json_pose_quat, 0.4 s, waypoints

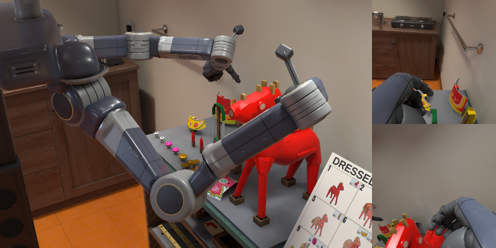R 508 -378 440, 3 86 -51, 99 4 13, 29, tips 15 25 124, 21 69 125, 4 69 125, -12 70 122, -28 72 109. L 654 125 306, 61 20 -77, 30 -95 0, 55, tips 15 1 124, 15 -95 125, 6 -44 75, -10 -40 66, -22 -39 60. Base. Camera -101 -1112 832, 39 81 -44, 89 -45 -4
{"right": {"position": [0.508, -0.378, 0.440], "rotation": [0.315, -0.577, -0.649, -0.382], "gripper": 0.029, "thumb": [0.015, 0.025, 0.124], "index": [0.021, 0.069, 0.125], "middle": [0.004, 0.069, 0.125], "ring": [-0.012, 0.070, 0.122], "little": [-0.028, 0.072, 0.109]}, "left": {"position": [0.654, 0.125, 0.306], "rotation": [0.054, -0.929, -0.143, -0.337], "gripper": 0.055, "thumb": [0.015, 0.001, 0.124], "index": [0.015, -0.095, 0.125], "middle": [0.006, -0.044, 0.075], "ring": [-0.010, -0.040, 0.066], "little": [-0.022, -0.039, 0.060]}, "base": [0.000, 0.000, 0.000]}

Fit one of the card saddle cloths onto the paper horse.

{"right": {"position": [0.507, -0.380, 0.440], "index": [0.021, 0.070, 0.125]}, "left": {"position": [0.654, 0.124, 0.306]}, "base": [0.009, 0.015, -0.042]}
